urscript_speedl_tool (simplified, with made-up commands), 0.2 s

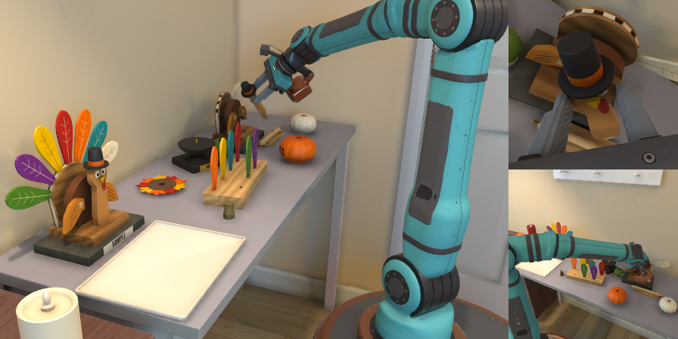R 13 389 1593, -64 70 31, -19 -53 82, 43. Base. Camera 556, 1 37 93, 100 -2 0

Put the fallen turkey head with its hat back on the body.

speedl(in_tool([0.043, 0.038, 0.004, -0.10, 0.44, 1.02]), a=5)
rq_move(178)
set_base([0.000, 0.000, 0.00])
